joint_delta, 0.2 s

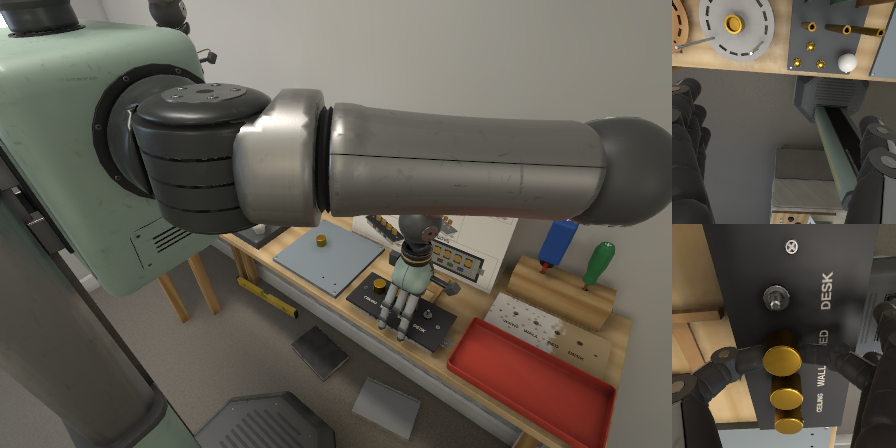R joints 84 54 -119 115 -60 -17 -32, 398 -278 33, 0 0 -100, -100 0 0, 22, tips 0 -22 129, 23 78 145, 0 18 131, -23 78 145. L joints -8 126 13 128 -68 29 -130, 389 387 350, 0 0 -100, 0 -100 0, 126, tips 0 76 145, 23 -74 147, 0 -74 147, -23 -74 147. Torso joints 819. Base. Camera -64 -496 654, 58 54 -61, 64 -77 -6

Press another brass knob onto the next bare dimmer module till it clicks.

R502502501504498499501485t500507497i500500500m500487494r500500500 L500499499500500499500500 B500500500
